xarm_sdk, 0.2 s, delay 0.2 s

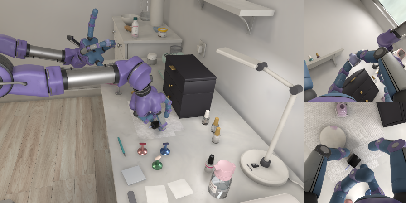R 819 -339 26, 37 4 -93, 11 -99 0, 45, tips 0 -32 179, 55 0 179, 0 32 179, 26 0 113. L 735 -50 273, 29 -81 51, -95 -29 8, 18, tips 0 18 177, 140 0 161, 0 -20 178, -139 0 161. Camera 387 -989 608, 45 72 -53, 86 -50 6
right.set_servo_cartesian([818.7, -338.5, 26.2, 180.0, -22.0, 6.4])
right.set_gripper_position(195)
right.move_thumb(0.0, -32.2, 179.0)
right.move_index(55.1, 0.0, 178.8)
right.move_middle(-0.2, 32.1, 179.4)
right.move_ring(25.7, 0.0, 113.5)
left.set_servo_cartesian([734.9, -49.8, 272.9, 9.4, -58.9, 98.6])
left.set_gripper_position(79)
left.move_thumb(0.0, 18.0, 177.4)
left.move_index(140.1, 0.0, 160.7)
left.move_middle(0.1, -19.7, 177.6)
left.move_ring(-139.5, 0.0, 160.8)

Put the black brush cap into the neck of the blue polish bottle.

right.set_servo_cartesian([818.7, -338.6, 24.7, 180.0, -22.1, 6.4])
right.set_gripper_position(184)
right.move_thumb(0.0, -26.2, 179.0)
right.move_index(55.1, 0.0, 178.7)
right.move_middle(-0.2, 28.2, 179.4)
right.move_ring(25.7, 0.0, 113.3)
left.set_servo_cartesian([735.1, -49.6, 272.9, 9.4, -58.9, 98.7])
left.set_gripper_position(15)
left.move_thumb(0.0, -8.7, 158.8)
left.move_index(140.2, 0.0, 160.8)
left.move_middle(0.1, 21.1, 144.8)
left.move_ring(-140.3, 0.0, 160.1)
